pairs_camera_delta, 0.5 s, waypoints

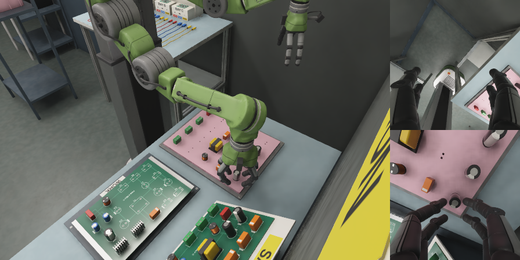R 124 140 770, 3 70 71, 99 9 -14, 29, tips 18 -22 147, 18 23 146, -18 22 147, -18 -23 147. L 345 -290 960, 3 70 71, -5 71 -70, 126, tips 18 74 147, 18 -74 147, -18 -74 147, -18 74 147. Base. Camera 682, -3 -70 -71

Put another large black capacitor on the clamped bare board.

R: position x=+0 y=+0 z=+0 rotation rx=-0.1 ry=-0.3 rz=-0.2 grip=-18 thumb thumb_x=+0 thumb_y=+11 thumb_z=+0 index index_x=+0 index_y=-8 index_z=+0 middle middle_x=+0 middle_y=-9 middle_z=+0 ring ring_x=+0 ring_y=+9 ring_z=+0 | L: position x=+0 y=+0 z=+0 rotation rx=-0.2 ry=+0.2 rz=+0.4 | base forward=+0 left=+0 turn_left=+0.0
